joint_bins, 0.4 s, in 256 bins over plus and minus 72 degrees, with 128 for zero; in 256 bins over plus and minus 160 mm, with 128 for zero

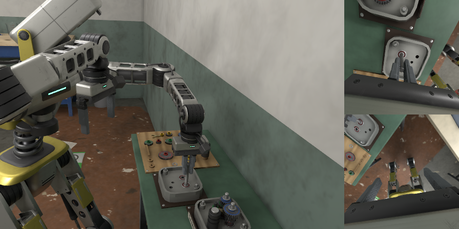R joints 115 24 -81 117 -61 96 -83, 289 -38 288, 0 0 -100, 0 -100 0, 110. L joints 91 28 -99 80 -87 81 -4, 513 130 84, 0 -1 -100, -82 -57 1, 11. Torso joints 391. Base. Camera 719 -609 621, -32 86 -40, 93 37 5

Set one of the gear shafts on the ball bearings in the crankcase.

128 128 128 128 128 128 128 255 127 128 127 128 127 127 128 0 128 128 128 128
